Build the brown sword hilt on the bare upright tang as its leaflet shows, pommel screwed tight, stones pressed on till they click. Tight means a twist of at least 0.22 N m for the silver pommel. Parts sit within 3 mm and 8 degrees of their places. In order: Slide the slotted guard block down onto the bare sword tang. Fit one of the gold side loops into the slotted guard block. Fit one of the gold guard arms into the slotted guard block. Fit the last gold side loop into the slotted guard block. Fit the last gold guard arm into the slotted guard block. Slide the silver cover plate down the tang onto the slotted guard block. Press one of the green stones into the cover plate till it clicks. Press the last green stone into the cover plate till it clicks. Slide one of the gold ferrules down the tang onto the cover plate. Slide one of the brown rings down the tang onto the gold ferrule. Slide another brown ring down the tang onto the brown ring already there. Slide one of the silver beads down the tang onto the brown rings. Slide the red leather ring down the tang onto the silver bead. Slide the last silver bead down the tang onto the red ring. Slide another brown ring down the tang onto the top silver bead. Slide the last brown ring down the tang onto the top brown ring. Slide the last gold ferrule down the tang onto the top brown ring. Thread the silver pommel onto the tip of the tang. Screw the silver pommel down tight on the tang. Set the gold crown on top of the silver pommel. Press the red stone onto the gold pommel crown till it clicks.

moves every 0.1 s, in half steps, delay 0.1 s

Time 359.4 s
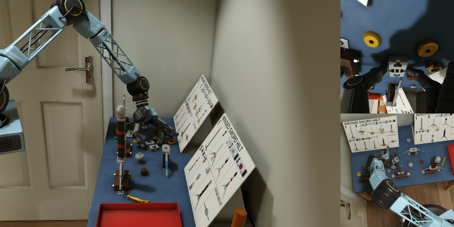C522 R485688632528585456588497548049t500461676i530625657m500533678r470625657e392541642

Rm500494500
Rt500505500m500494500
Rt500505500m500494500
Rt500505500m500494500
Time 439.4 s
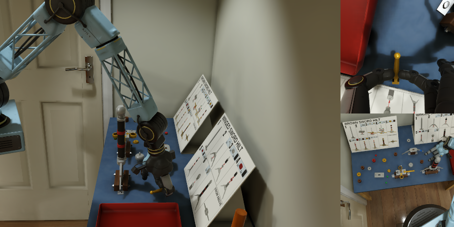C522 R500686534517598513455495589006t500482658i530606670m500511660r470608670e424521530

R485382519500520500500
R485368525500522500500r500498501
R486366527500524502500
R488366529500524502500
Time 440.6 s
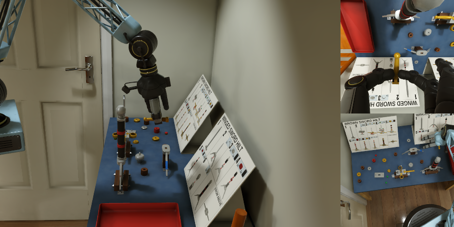C522 R494622549521598505498495600006t500482658i530603672m500511660r470604672e382491555

R491490589500544500500
R494494597498544502500e491502557
R494498603498542502500e498506560
R495502613500542500500e500508562
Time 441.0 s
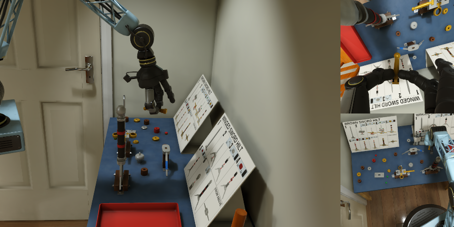C522 R492620566522598498528495596006t500482658i530603672m500511660r470604672e379490564

R491504617500542500500
R489508619500542500500
R485512623500542500500
R479518621500544500500
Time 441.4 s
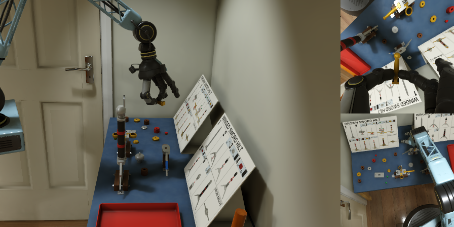C522 R491620590520598492556495583006t500482658i530603672m500511660r470604672e379492577

R473522620500544500500
R467528614500546500500
R456536607500546500500
R446546595500546500500
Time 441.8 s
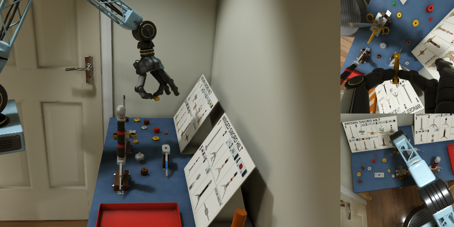C522 R486625615517597485580495560006t500482658i530603672m500511660r470604672e380497592

R433560578500546500500
R423570559502544500500e480524565
R414580535502540500500e475520556
R417580513500534500500e480516541
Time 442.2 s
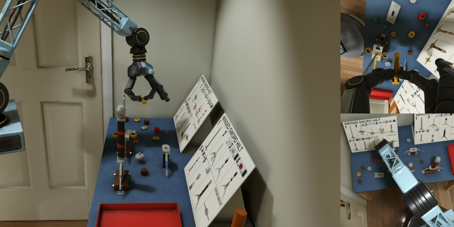C522 R472637632512597481595495531006t500482658i530603672m500511660r470604672e378502607

R426574496500528502500
R443562489502518502500
R461548488502510500500
R477542491500506500500
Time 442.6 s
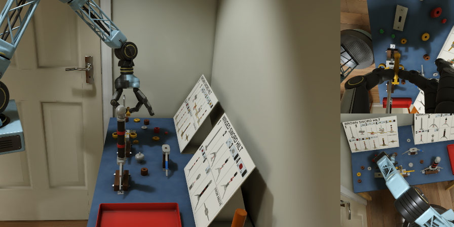C522 R457653633507598479599495511006t500482658i530603672m500511660r470604672e374505614

R492550494
R500554498
R502546500
R500528500
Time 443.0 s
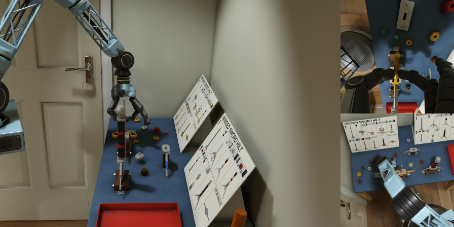C522 R454663632507597479600495508006t500482658i530603672m500511660r470604672e377509618

R500512500
hold
hold
R500504500500500502500
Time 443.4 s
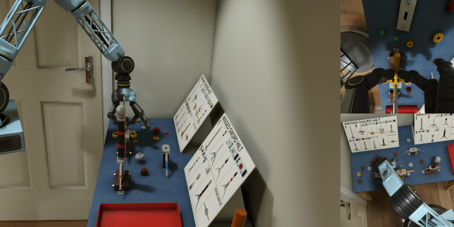C522 R454667632507597479600495508006t500482658i530603672m500511660r470604672e379511620

R502510502500500506500
R502514502
R502512500
R500506498
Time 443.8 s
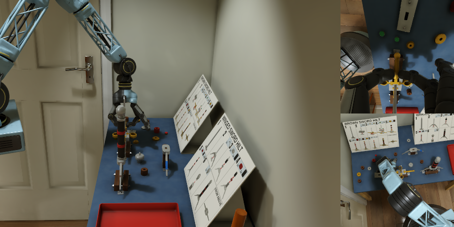C522 R455669632504598479600498508006t500482658i530603672m500511660r470604672e381512620

R500504498
hold
R498502500
hold
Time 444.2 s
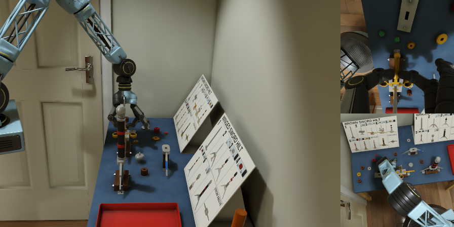C522 R454670632504598479600498508006t500482658i530603672m500511660r470604672e382513621

R500502500
R502502500
R504502500
hold
